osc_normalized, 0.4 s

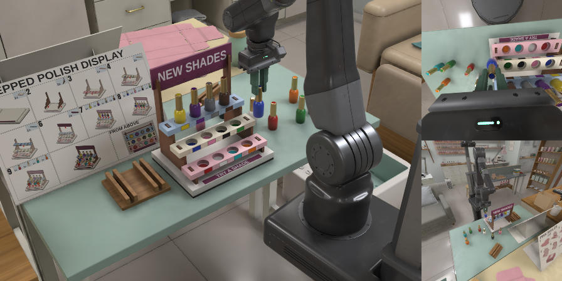R 435 -137 211, 0 -1 -100, 11 99 -1, 17. Base. Camera -408 765 921, 62 -53 -58, -67 -74 -3

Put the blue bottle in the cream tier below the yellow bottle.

[0.124, 0.572, 0.020, 0.000, 0.000, 0.000, 0.76, 0.000, 0.000, 0.000]
